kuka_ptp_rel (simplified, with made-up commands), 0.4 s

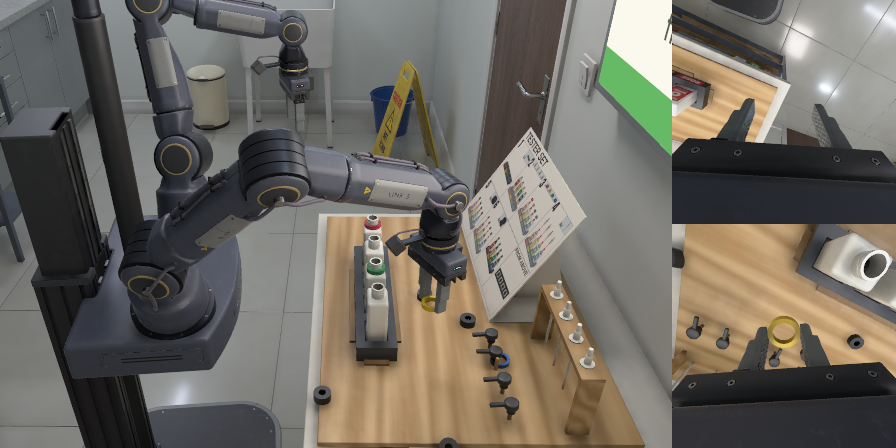R joints 10 40 20 79 -35 69 -4, 549 -226 166, 0 0 -100, -41 91 0, 37. L joints -9 -8 -15 109 -22 78 12, 320 328 295, 0 0 -100, -23 97 0, 67. Torso joints 540. Base. Camera 292 -1119 907, 7 84 -53, 100 -9 0

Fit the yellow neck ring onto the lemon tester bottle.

R: PTP_REL {A1 -7.75, A2 -0.41, A3 3.75, A4 5.23, A5 -1.22, A6 0.88, A7 5.85}
R: GRIP(24.1)
L: PTP_REL {A1 -0.01, A2 -0.01, A3 0.02, A4 -0.10, A5 0.01, A6 0.11, A7 -0.02}
